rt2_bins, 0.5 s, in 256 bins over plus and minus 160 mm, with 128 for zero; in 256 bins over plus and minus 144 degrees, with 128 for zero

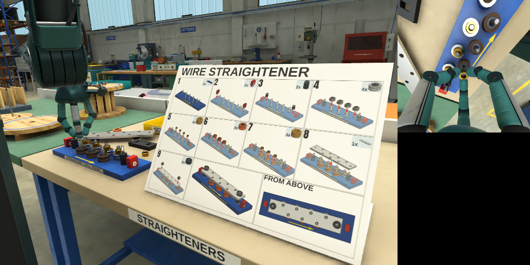R 25 389 82, 0 0 -100, -83 -56 0, 15, tips 0 -16 152, 13 7 152, -14 8 152. Base. Camera 134 -462 295, 28 92 -28, 95 -30 -5

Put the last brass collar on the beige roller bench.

0 183 173 132 128 128 116 255 128 128 127 126 127 127 129 127 127 128 128 128
